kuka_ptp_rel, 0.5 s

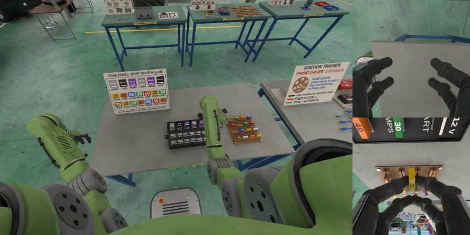R joints 2 5 18 88 95 133 117, 494 -358 121, 1 -57 -82, 100 0 1, 2, tips 18 -8 146, 18 10 146, -18 6 145, -18 -4 145. L joints 38 -14 73 46 132 131 -86, 416 463 130, 0 0 -100, 100 1 0, 60, tips 19 38 147, 18 -38 147, -18 -37 147, -18 38 146. Torso joints 825. Base. Head -7 56. Camera 104 -8 810, 55 -7 -83, -12 -99 0

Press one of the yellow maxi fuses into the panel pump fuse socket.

R: PTP_REL {A1 -12.75, A2 -1.65, A3 0.40, A4 -1.15, A5 -7.82, A6 9.64, A7 4.44}
R: GRIP(0.0)
L: PTP_REL {A1 -0.07, A2 0.00, A3 0.01, A4 0.00, A5 -0.04, A6 0.02, A7 0.05}
L: GRIP(59.9)
